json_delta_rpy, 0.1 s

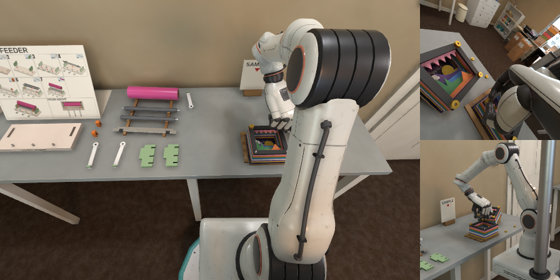R 515 -114 862, 1 -1 -100, -88 -47 0, 0, tips 24 52 154, 26 81 156, 9 63 90, -14 59 81, -31 59 73. Base. Head 0 54. Camera 14 157 1473, 58 0 -81, 0 -100 0

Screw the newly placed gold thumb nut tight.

{"arm": {"position": {"x": 0.9, "y": 0.0, "z": 0.0}, "rotation": {"roll": 0.4, "pitch": -0.4, "yaw": -12.6}}}
